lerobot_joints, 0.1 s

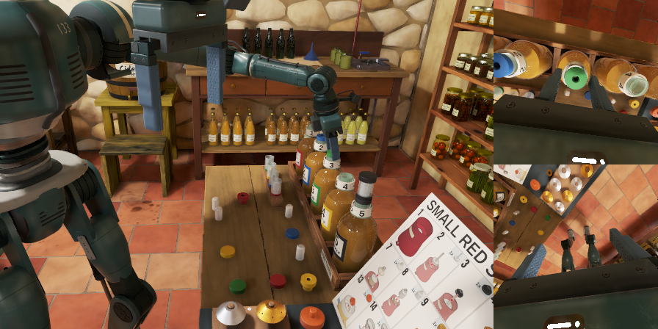R joints 118 13 -97 61 -66 102 -130, 526 -69 508, 0 0 -100, 0 -100 0, 110. L joints 63 61 -62 65 67 -75 36, 547 534 220, 22 15 -96, 54 -84 -1, 47. Torso joints 450. Base. Camera 813 -419 655, -44 77 -45, 86 51 3
{"right_j1.pos": 117.5, "right_j2.pos": 12.9, "right_j3.pos": -96.9, "right_j4.pos": 61.5, "right_j5.pos": -66.0, "right_j6.pos": 102.2, "right_j7.pos": -130.5, "right_grip.pos": 100, "left_j1.pos": 62.6, "left_j2.pos": 60.9, "left_j3.pos": -62.3, "left_j4.pos": 65.4, "left_j5.pos": 67.5, "left_j6.pos": -75.4, "left_j7.pos": 35.8, "left_grip.pos": 43, "t1.pos": 450.2, "forward.pos": 0.0, "left.pos": 0.0, "turn_left.pos": 0.0}

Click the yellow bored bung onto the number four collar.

{"right_j1.pos": 117.5, "right_j2.pos": 13.0, "right_j3.pos": -96.9, "right_j4.pos": 61.6, "right_j5.pos": -66.0, "right_j6.pos": 102.1, "right_j7.pos": -130.4, "right_grip.pos": 100, "left_j1.pos": 63.8, "left_j2.pos": 61.9, "left_j3.pos": -61.7, "left_j4.pos": 67.7, "left_j5.pos": 67.6, "left_j6.pos": -77.7, "left_j7.pos": 36.4, "left_grip.pos": 43, "t1.pos": 450.4, "forward.pos": 0.0, "left.pos": 0.1, "turn_left.pos": 0.0}
